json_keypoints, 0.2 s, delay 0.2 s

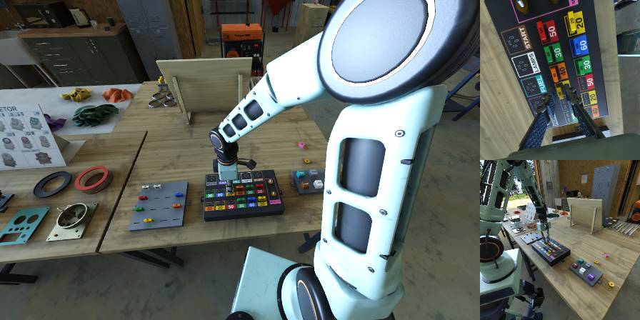R 300 302 78, 0 0 -100, -92 -40 0, 22. Base. Camera -7 159 657, 61 20 -77, 31 -95 0
{"arm": {"points": [300.0, 301.9, 198.4, 319.2, 310.1, 78.4, 281.0, 293.5, 78.4]}, "base": [0.0, 0.0, 0.000]}

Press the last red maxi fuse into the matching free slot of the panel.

{"arm": {"points": [282.1, 346.5, 226.9, 301.4, 354.6, 106.9, 263.1, 338.1, 106.9]}}
